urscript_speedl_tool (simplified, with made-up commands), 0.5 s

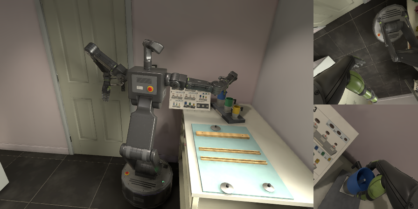R 644 621 1644, 0 100 1, -6 -1 100, 70, tips 15 7 125, 25 91 126, 6 92 125, -10 40 61, -21 40 55. L -429 623 1513, 12 30 -95, 19 -94 -27, 96, tips 15 12 123, 21 -106 124, 4 -106 125, -13 -107 122, -28 -104 102. Base. Camera 785, 1 42 91, 100 -2 0

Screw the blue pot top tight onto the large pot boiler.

right: speedl(in_tool([0.006, 0.000, 0.002, 0.00, 0.01, 1.39]), a=5)
right: rq_move(109)
right: set_thumb([0.000, -0.013, 0.005])
right: set_index([-0.001, 0.006, 0.001])
right: set_middle([0.000, 0.005, 0.002])
right: set_ring([0.000, 0.003, -0.006])
right: set_little([-0.001, 0.003, -0.005])
left: speedl(in_tool([0.000, 0.000, 0.001, 0.00, 0.00, 0.00]), a=5)
left: rq_move(0)
left: set_thumb([0.000, 0.000, 0.000])
left: set_index([0.000, 0.000, 0.000])
left: set_middle([0.000, 0.000, 0.000])
left: set_ring([0.000, 0.000, 0.000])
left: set_little([0.000, 0.000, 0.000])
set_base([0.000, 0.000, 0.000])
